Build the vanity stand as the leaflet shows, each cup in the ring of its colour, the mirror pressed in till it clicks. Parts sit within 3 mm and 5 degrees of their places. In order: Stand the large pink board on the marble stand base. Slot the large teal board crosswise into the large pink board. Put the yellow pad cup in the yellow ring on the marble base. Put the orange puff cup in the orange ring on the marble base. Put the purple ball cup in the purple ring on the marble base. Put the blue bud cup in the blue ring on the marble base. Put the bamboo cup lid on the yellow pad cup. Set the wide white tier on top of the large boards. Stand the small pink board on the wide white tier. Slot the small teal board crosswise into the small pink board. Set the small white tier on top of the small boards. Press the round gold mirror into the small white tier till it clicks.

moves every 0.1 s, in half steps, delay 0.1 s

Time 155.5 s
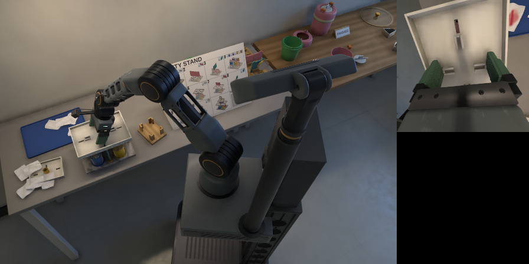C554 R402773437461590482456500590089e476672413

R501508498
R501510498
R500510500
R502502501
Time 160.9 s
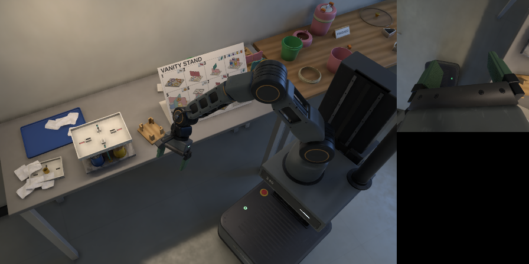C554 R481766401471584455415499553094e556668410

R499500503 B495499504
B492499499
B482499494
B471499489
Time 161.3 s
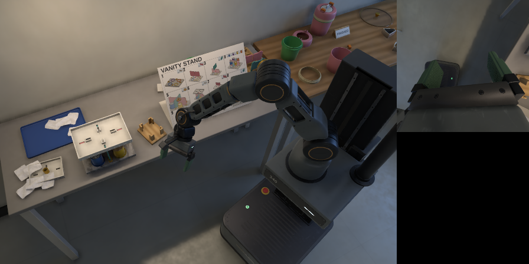C554 R483766401472585454414500551094e559668412

B462500482
B454500477
B447501475
B441501474
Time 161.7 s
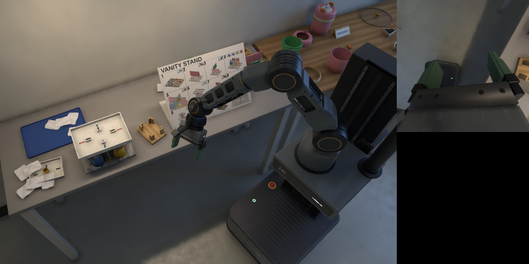C554 R495766415471585455416500554094e571668424

R501500502 B436502471
B434502471
B431502471
B431502473
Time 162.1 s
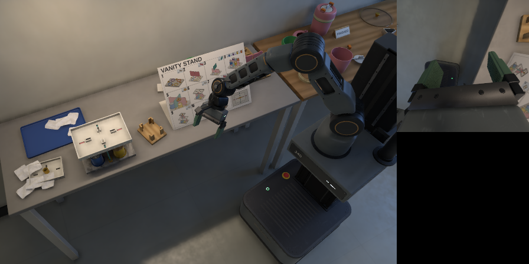C554 R516766442468585457420500560094e592668445

B434503473
B438503475
B444502480
B450502484
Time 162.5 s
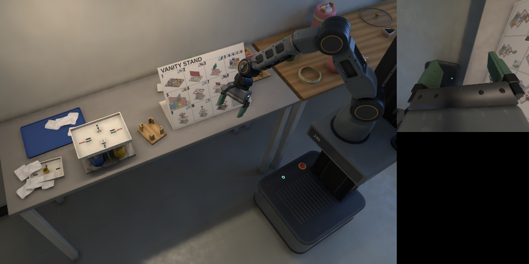C554 R541766469464584460425500566094e617668466

R498500497 B457502485
B465502488
B475501493
B485501498
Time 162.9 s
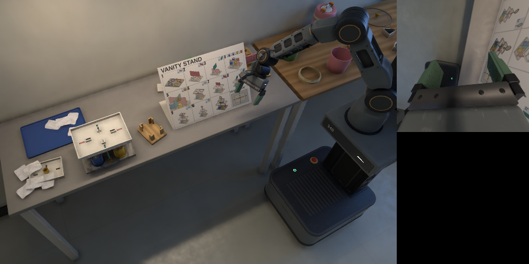C554 R559766486462584462428500570094e634668479

hold
hold
hold
hold
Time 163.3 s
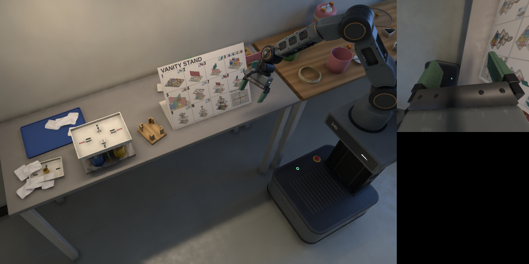C554 R562766488462584462428500570094e638668481

hold
hold
R506484511500502500460 B500500500
R514470525498504501460
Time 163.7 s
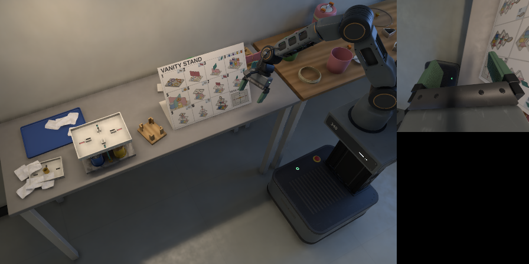C554 R562766487462584462428500570094e638668480

R528472552498510504460
R539486573497514502460
R545490587497516502460
R546490591498516504460
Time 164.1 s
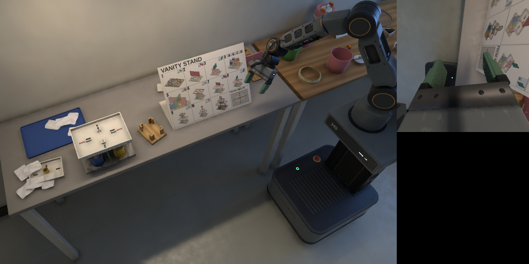C554 R567761498458583463433499574072e643665484

R545490590496516505467
R541490595496516505500
R533490598498514504500
R525490600498512504500
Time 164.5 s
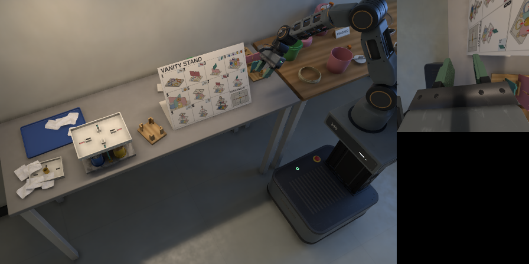C554 R577759518451581467443499582036e649664491

R513490599495510504500
R506488602496510505500
R498490601498510504500
R489490600498508504500
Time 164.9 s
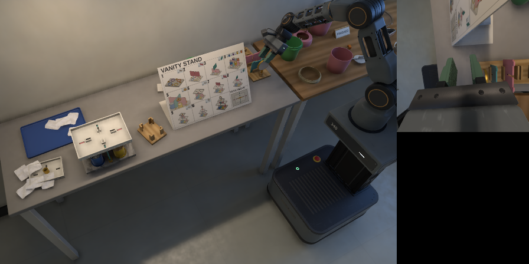C554 R581756540446578469450499586030e651669501

R480494602498506504500
R478502601499504506500
R477520594499504506500
R480540584498504504500
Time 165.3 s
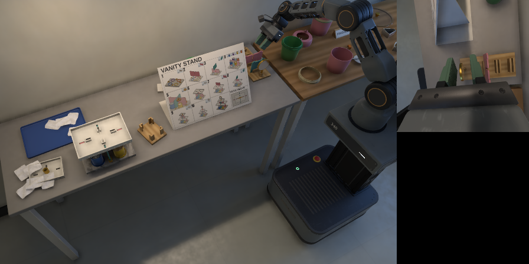C554 R578755562442576470453499588030e649682513

R483564566498504504500
R487578545
R491574525500502503500
R495562509
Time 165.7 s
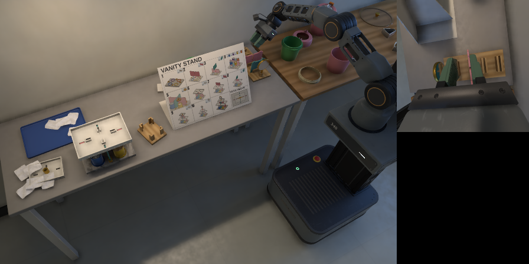C554 R574767577440574470455500589030e646703523

R497540502
R498522501
hold
hold
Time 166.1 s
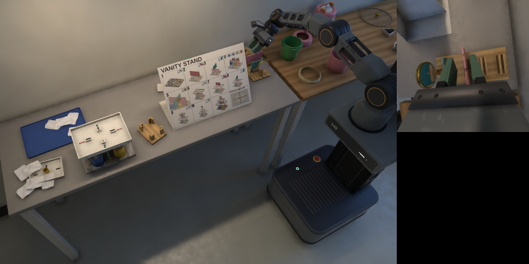C554 R574777578439573470456499590030e645711525

hold
hold
hold
R499518498
R499536498
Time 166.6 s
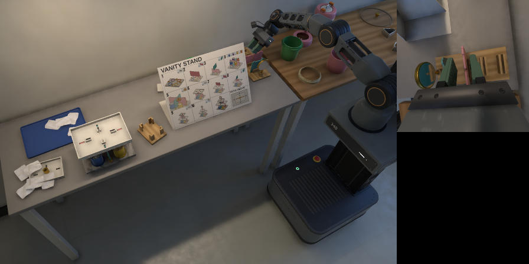C554 R574777578439573471456499590030e645711525

R500546500
R500544500
R500534500
R500520500
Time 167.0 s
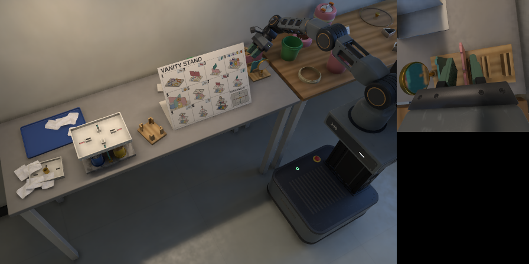C554 R574786578439573470456499590030e644717526

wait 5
R500500500500500500470
hold
hold
hold
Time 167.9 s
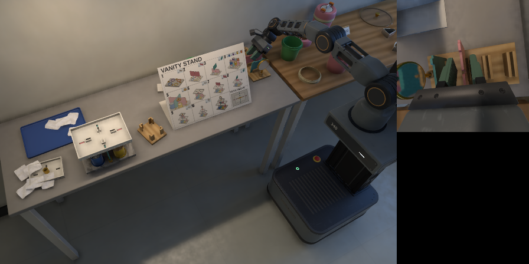C554 R574788578439573471456499590030e644719526

hold
hold
hold
hold
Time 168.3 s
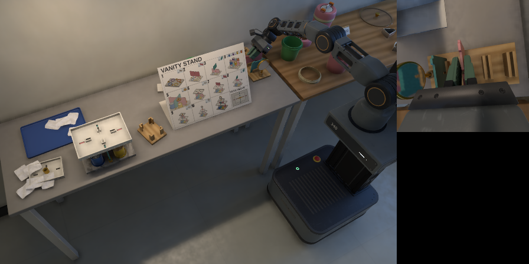C554 R574788578439573471456499590005e644719526

hold
hold
R500488500
R500464500
R500434500
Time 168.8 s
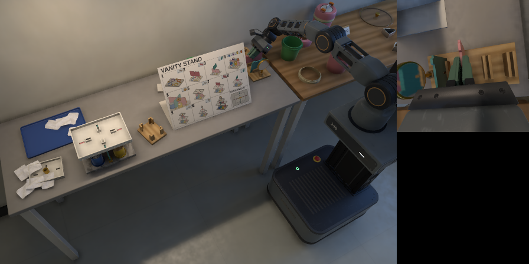C554 R573788578439573471456499590004e644719526

R500410500
R499396496
R497388490
R493388485
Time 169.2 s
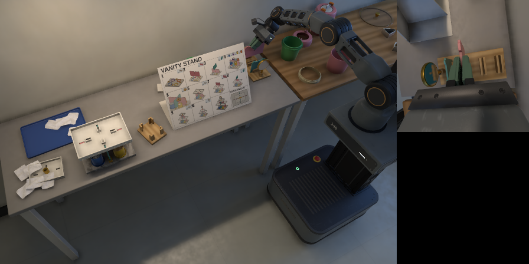C554 R573770578439573471456499590004e645706524

R492390481
R489394473
R486394465
R481400456
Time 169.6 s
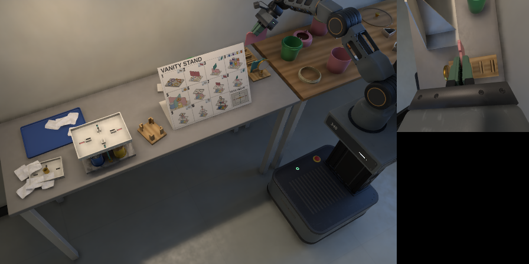C554 R572746573439573471456499590004e647692518

R475406446
R471416434
R468428423501500502500
R468448413
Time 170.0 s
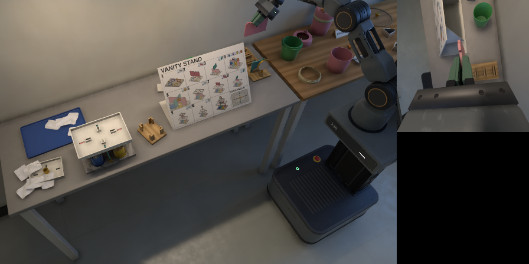C554 R567725562439573471456499590004e647679509

R465466406
R462486400
R462506400499500498500
R465524403
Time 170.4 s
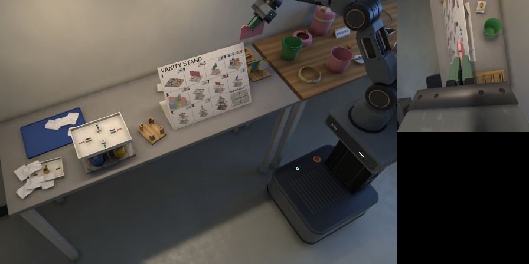C554 R559717541438573471456498590004e648668496

R466538407499500498500
R468552416499502498500
R473562430
R480566445500500500500
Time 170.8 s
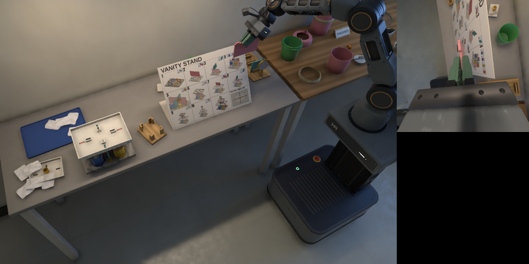C554 R551725521439574471457500590004e646664488

R486568460501498502500
R490560475
R493544485
R497526492
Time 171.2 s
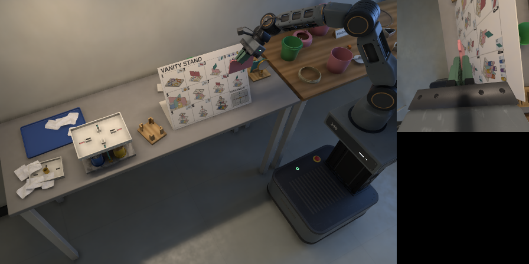C554 R548739512439573471456499590004e642666486

hold
R500502500
hold
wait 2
B502500500
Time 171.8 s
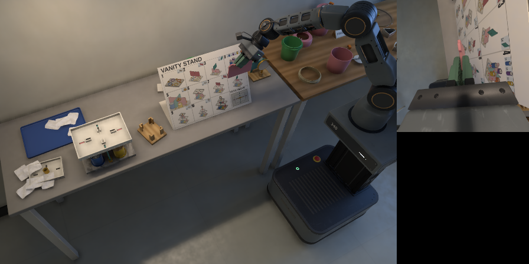C554 R547743511439573471456499590004e641667486

B507500500
B515500500
B523500500
B531500499
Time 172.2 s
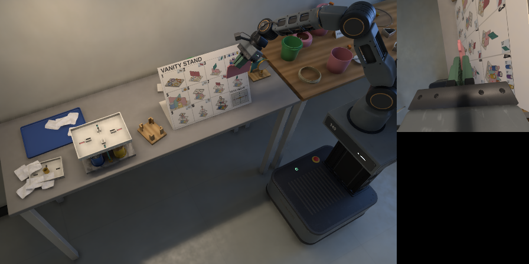C554 R545743510439573471456499590004e638667485

B538500499
B544500499
B550500499
B556500499
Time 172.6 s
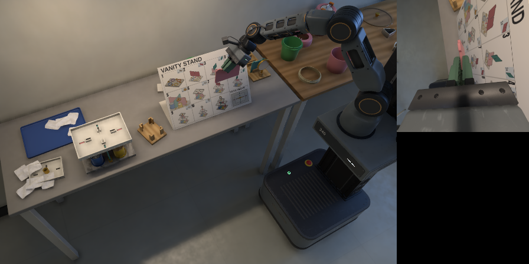C554 R531743502439573471456499590004e624667477

B562500499
B564500499
B567500499
B569500500
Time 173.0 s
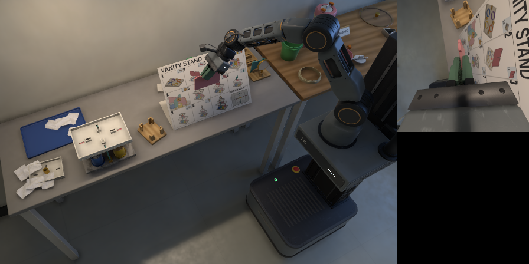C554 R508743490439573471456499590004e601667465

B572500500
B573500500
B571500499
B569500499
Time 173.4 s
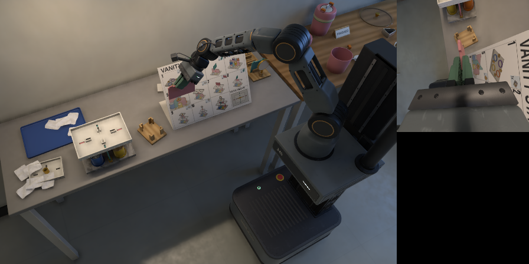C554 R484743478439573471457499590004e574667451

B567500499
B564500500
B559500500
B555500500
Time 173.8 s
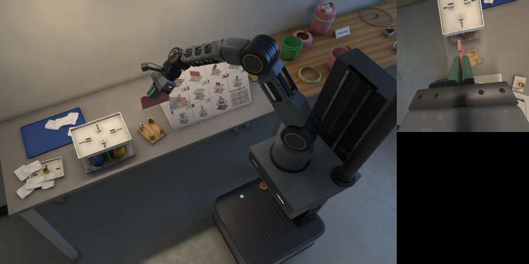C554 R454743462439574471457499590004e548667437

B550500499
B543500499
B536500500
B529500500
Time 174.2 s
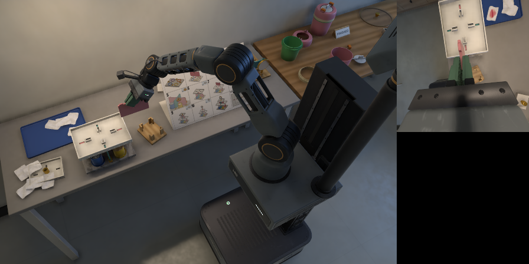C554 R435743452439574471457499590004e529667427

B522500500
B514500500
hold
hold
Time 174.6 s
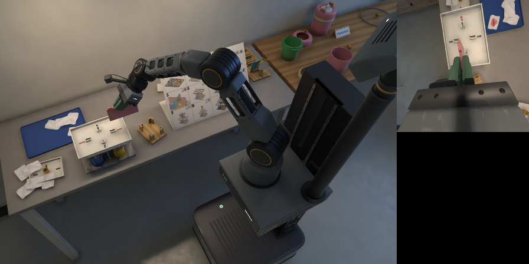C554 R426743448439574471457499590004e520667422

hold
hold
hold
hold
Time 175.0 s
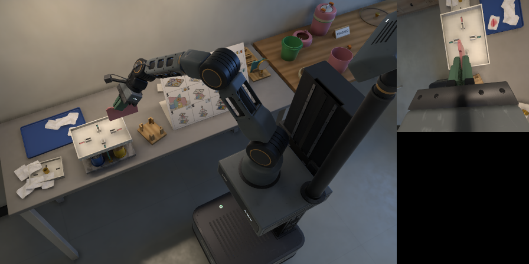C554 R426743448438573471457499590004e520667422

R488506494
R473514488
R453526479
R439534472
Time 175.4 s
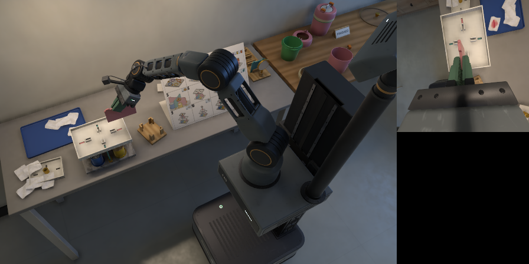C554 R424744447439573471457499590004e518669422

R428540467
R426540467
R434536471
R449528477500498503500
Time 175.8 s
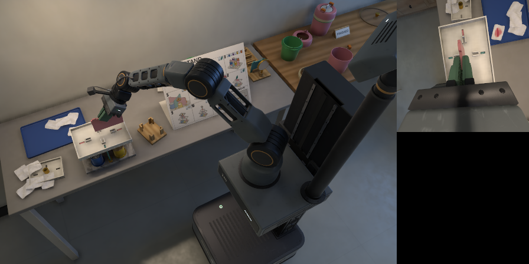C554 R409752440439574471457500590004e508679422

R468516485
R484508492500500500500
hold
R499502498
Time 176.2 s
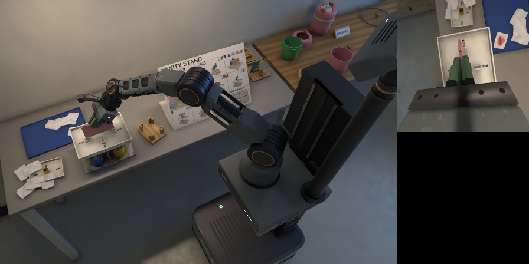C554 R401757436439573470456499590004e502685421

hold
hold
R500498500
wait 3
R500502500
R501506502
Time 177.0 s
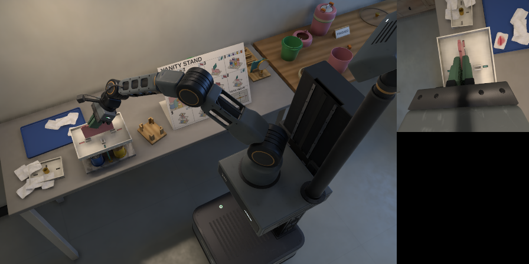C554 R401757436439573471456499590004e502685421

R500510503
R498512501
R500512500
R500510500
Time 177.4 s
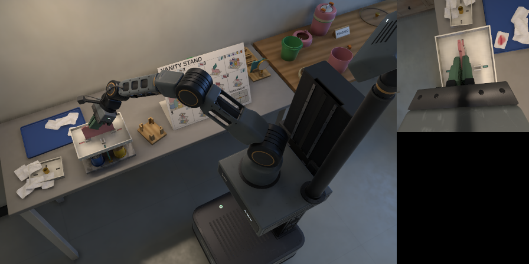C554 R401759437439573470456499590004e501687421

R500510500
R500512500
R500512500
R500512500
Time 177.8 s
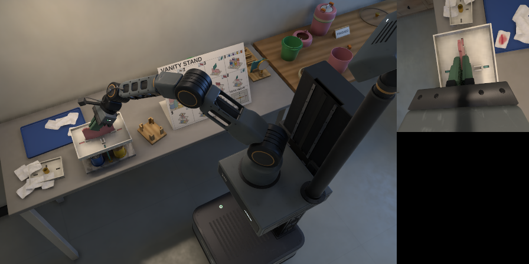C554 R401762437439573470456499590004e501688421

hold
R502500499
hold
hold
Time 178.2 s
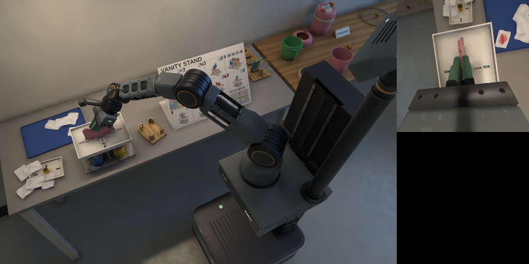C554 R401762437439573471456499590004e501688422

R500500500500500500526
hold
hold
hold
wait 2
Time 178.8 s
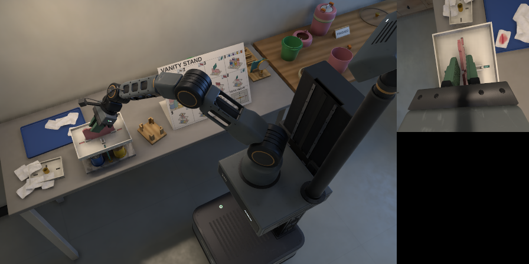C554 R401762437439573471456499590021e501688422

R500498500
R500486500
R503470500
R515454503
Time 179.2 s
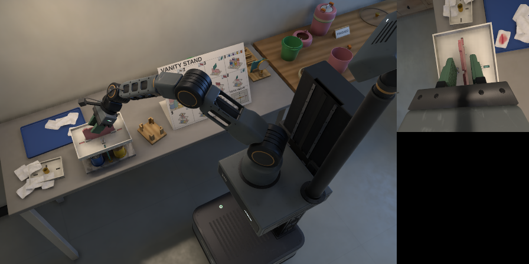C554 R401761437439573471456499590030e501687421

R532444508
R554450513
R572470517
R578486518
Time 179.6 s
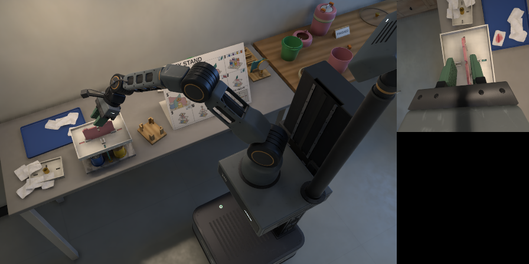C554 R408751438438573471456499590030e507678421

R572494517
R558496513
R540498509500500497500
R522500505
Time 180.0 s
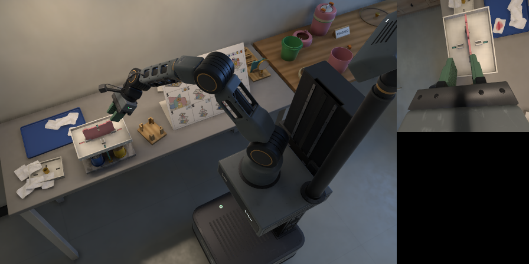C554 R423748442438573471456499590030e517669421

hold
hold
hold
hold
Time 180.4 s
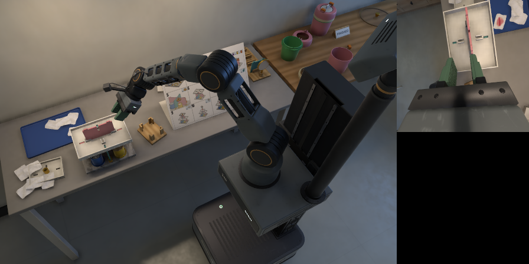C554 R426748442439574471456499590030e518668421

hold
B498500500
B493500499
B486500499
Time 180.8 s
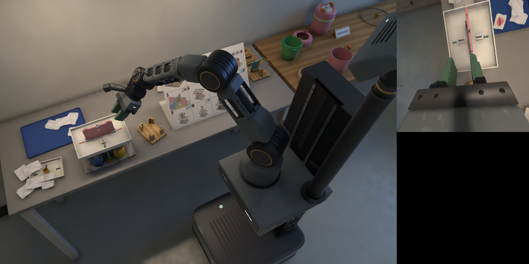C554 R426748443439574471456499590030e519668421

B478500500
B472500500
B466500500
B460500499
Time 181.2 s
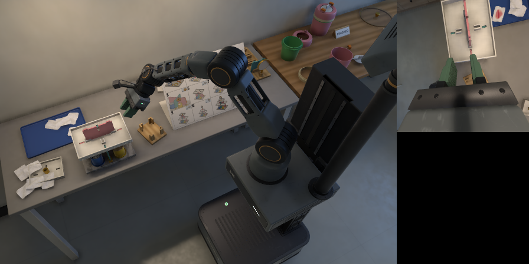C554 R435748448439574471457499590030e526668425

B455500499
B450500499
B445500499
B439500499
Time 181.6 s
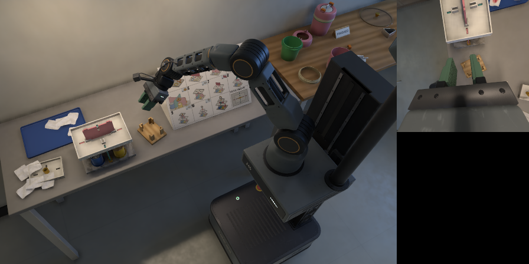C554 R453749457439574471457499590030e543668434

B436500499
B434500499
B431500499
B428500499
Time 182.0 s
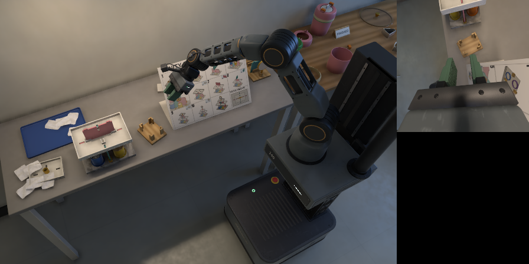C554 R478748471439574471457499590030e567668447

B427500499
B428500499
B428500499
B428500499
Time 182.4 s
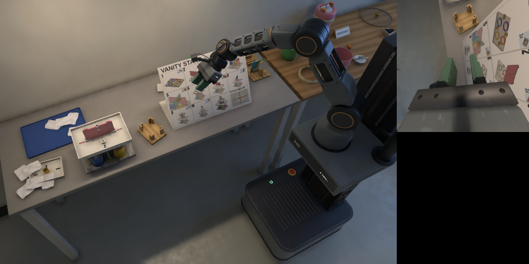C554 R506748486439574472457499590030e596668461

B429500499
B431500499
B434500499
B437500499
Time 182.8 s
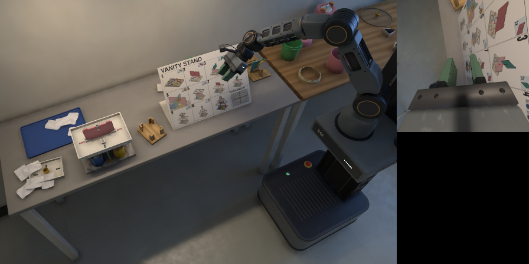C554 R534748500439574472457499590030e623668476

B441500499
B445500499
B451500499
B456500499
